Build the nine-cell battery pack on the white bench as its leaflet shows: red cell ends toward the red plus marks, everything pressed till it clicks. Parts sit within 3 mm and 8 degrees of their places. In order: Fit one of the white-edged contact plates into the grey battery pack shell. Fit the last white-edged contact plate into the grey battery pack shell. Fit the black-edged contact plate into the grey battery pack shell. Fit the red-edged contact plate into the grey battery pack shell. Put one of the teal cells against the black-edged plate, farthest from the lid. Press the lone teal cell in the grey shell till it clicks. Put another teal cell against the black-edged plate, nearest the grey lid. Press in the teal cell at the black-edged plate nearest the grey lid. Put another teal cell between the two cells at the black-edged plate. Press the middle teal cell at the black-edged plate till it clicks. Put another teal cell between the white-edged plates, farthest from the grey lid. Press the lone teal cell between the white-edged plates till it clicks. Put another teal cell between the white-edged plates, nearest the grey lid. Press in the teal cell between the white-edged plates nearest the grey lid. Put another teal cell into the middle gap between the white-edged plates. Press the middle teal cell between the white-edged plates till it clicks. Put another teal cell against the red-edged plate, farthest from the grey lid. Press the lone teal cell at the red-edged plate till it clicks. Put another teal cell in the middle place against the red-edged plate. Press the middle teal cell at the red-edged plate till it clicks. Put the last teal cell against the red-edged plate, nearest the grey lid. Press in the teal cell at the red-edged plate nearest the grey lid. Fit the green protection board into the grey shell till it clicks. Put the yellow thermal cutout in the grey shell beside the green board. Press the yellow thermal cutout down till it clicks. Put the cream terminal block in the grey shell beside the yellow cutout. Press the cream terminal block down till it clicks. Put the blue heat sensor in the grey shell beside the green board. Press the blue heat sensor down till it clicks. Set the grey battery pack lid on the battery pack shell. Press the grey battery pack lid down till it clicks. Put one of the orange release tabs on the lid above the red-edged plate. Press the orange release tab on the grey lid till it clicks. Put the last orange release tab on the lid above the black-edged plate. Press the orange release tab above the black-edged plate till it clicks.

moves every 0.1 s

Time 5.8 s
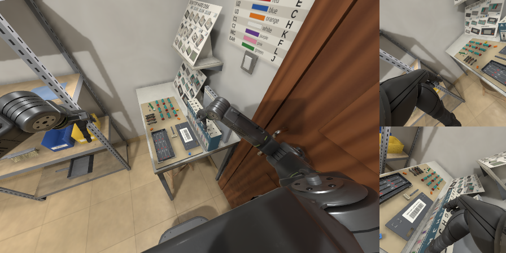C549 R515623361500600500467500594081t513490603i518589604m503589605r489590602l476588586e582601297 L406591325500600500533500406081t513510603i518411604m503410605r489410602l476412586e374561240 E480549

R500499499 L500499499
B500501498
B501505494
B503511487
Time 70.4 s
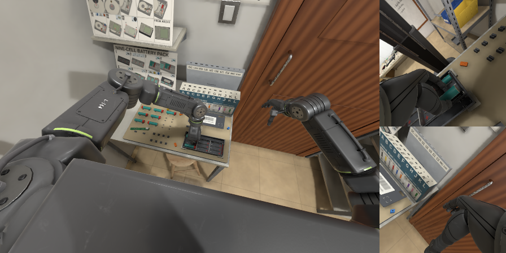C560 R587620333500600500508500600081t513490603i518589604m503589605r489590602l476588586e612589240 L501659324506597524523475594014t513475604i520449605m506448605r492465547l482465543e447569322 E512560

hold
L499500499
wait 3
L498503498
L498507497500499500500
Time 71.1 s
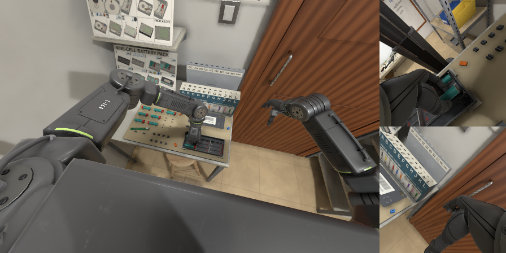C560 R587620333500600500508500600081t513490603i518589604m503589605r489590602l476588586e612589240 L502659324506597524524476594014t513475604i520449605m506448605r492465547l482465543e448570322 E512560

L498510497
L498511497
L498508498
hold
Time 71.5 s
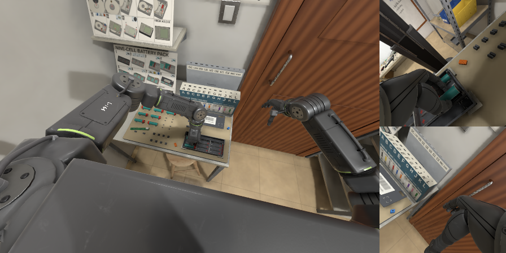C560 R587620333500600500508500600081t513490603i518589604m503589605r489590602l476588586e612589240 L501663323506597524523476594014t513475604i520449605m506448605r492465547l482465543e449572321 E512560

hold
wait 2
L499500500t501494498i499503499m500502499
L499501500t500499500i500501500m500501500
Lt500501500i500499500m500499500
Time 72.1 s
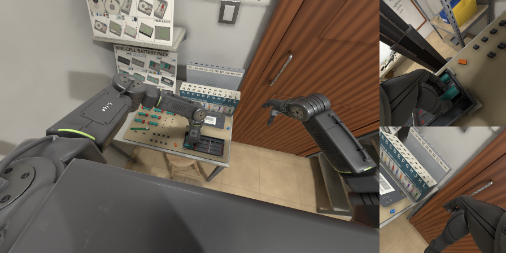C560 R587620333500600500508500600081t513490603i518589604m503589605r489590602l476588586e612589240 L501664323506597524523476594015t513476604i520448605m506448605r492465547l482465543e449572321 E512560

Lt500501500i500498500m500498500
Lt500502500i500498500m500498500
L499498499t500503500i500497500m500497500
L499493499t500502500i500496500m500497500r500500501l500501502
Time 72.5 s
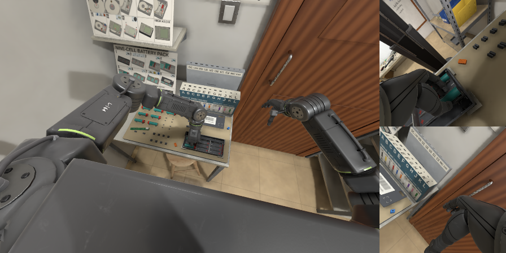C560 R587620333500600500508500600081t513490603i518589604m503589605r489590602l476588586e612589240 L501664323506597524523476594020t513478605i520446606m506445605r492465547l482465543e449572321 E512560

L499489499m500497500r500501503
L499490499r500501506l501502504
Ll500500503
Lr500501503l501501504
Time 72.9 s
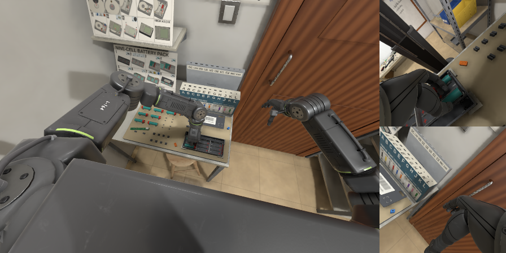C560 R587620333500600500508500600081t513490603i518589604m503589605r489590602l476588586e612589240 L501661323506597524524476594024t513479604i520443606m506443605r492466551l482466546e448571321 E512560

Lr500500502
Lr500500502l500501502
Ll500500501
L499499500r500500501l500500501
L500498504
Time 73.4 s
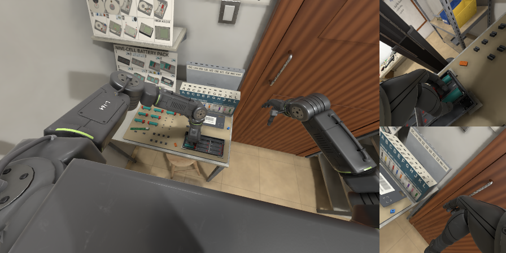C560 R587620333500600500508500600081t513490603i518589604m503589605r489590602l476588586e612589240 L501661323506597524524476594024t513479604i520442606m506442605r492466555l482467550e448571321 E512560

L502497508
L503498512500501500500
L503500512
L502504509
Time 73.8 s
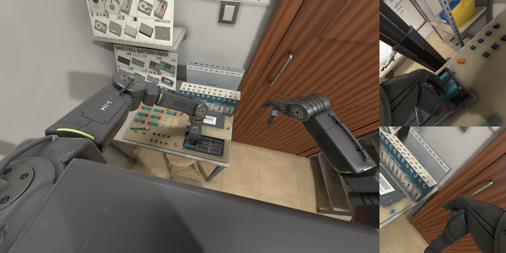C560 R587620333500600500508500600081t513490603i518589604m503589605r489590602l476588586e612589240 L502661327506597523524476594024t513479604i520442606m506442605r492466555l482467550e449571321 E512560

L501506505
L500506501
hold
hold
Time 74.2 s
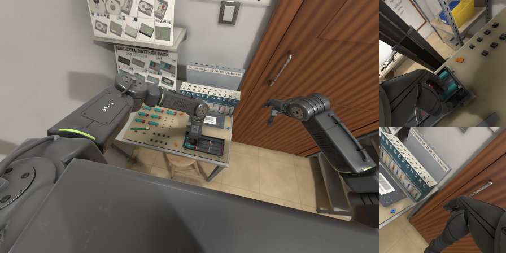C560 R587620333500600500508500600081t513490603i518589604m503589605r489590602l476588586e612589241 L503661328506597523524476594023t513479604i520443605m506443605r492466555l482467550e451572322 E512560

hold
L498495502501498499500t500503500i499496500m500496500e496493502
L495487503503494499500t500504500i499493500m499494500e488486504
L486485505508480499500i499493500e476480506
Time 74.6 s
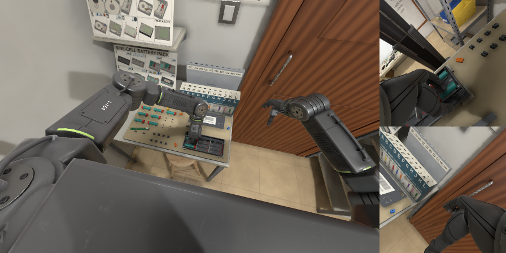C560 R587620333500600500508500600081t513490603i518589604m503589605r489590602l476588586e612589240 L502660328505597525521475594031t513482604i519438605m505439605r492466555l482467550e450571321 E512560

L476486507512465499500i500498500m500498500
L467492509516451501500
L462496511517443502500m500501500
L460499514515438504500
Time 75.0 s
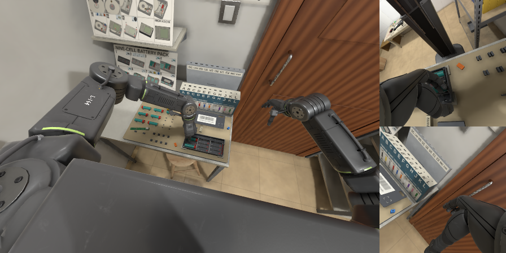C560 R587619333500600500508500600081t513490603i518589604m503589605r489590602l476588586e612589240 L492657332487591539475459587032t513483604i519438605m505438605r492466555l482467550e438565323 E512560

L459500515513435505500e468486497
L459500517509434506500
L458499518505433505500
L457499519502433502500
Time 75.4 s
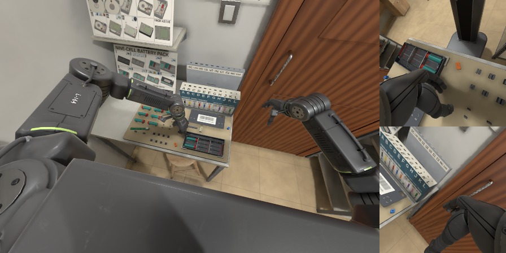C560 R587620333500600500508500600081t513490603i518589604m503589605r489590602l476588586e612589240 L478657338457586528428449547032t513483604i519438605m505438605r492466555l482467550e428561321 E512560

L455499520500433498500e463498488
L453499520500433493500e458499484
L452499520501434489500e453498479
L452498519503435484500e448499473
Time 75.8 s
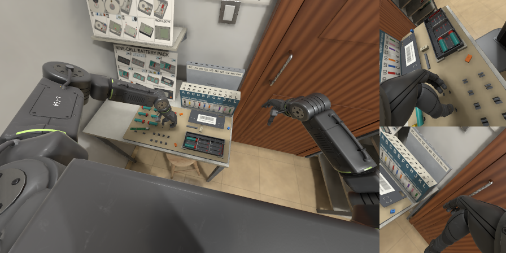C560 R587620333500600500508500600081t513490603i518589604m503589605r489590602l476588586e612589240 L464657343455589494412455486032t513483604i519438605m505438605r492466555l482467550e415560317 E512560

L452498518507436482500
L452498516511437480500
L454499514515439480500
L457499511519442482500
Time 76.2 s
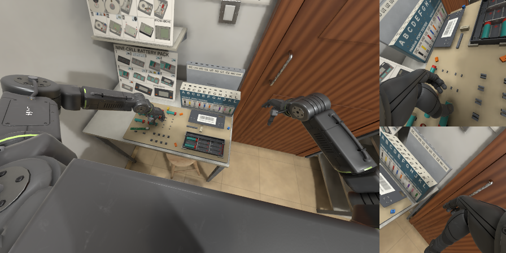C560 R587619333500600500508500600081t513490603i518589604m503589605r489590602l476588586e613589240 L453657348480596483430473434032t513483604i519438605m505438605r492466555l482467550e398561306 E512560

L461500510521448485500
L469504508519459490500
L479508506515471493500
L489508504
